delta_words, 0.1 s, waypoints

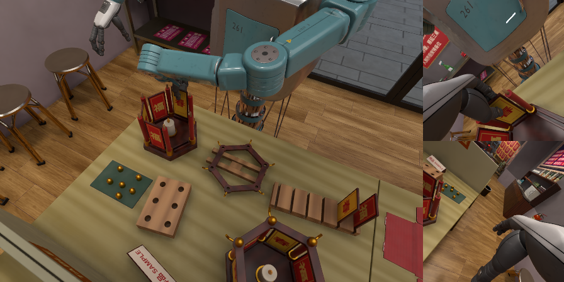R -333 465 770, 0 100 0, -66 0 -75, 96, tips 15 -12 123, 24 105 124, 6 106 125. L -96 551 614, -5 100 2, -38 0 -93, 2, tips 16 -37 125, 24 -53 125, 7 -54 126. Base. Camera 1500, 2 80 60, 100 -3 0

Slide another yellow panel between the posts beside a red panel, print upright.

R right 0i499500500m500500500 L right 0 tipright 1 close 2t500496499i499501500m500502499 B500500500
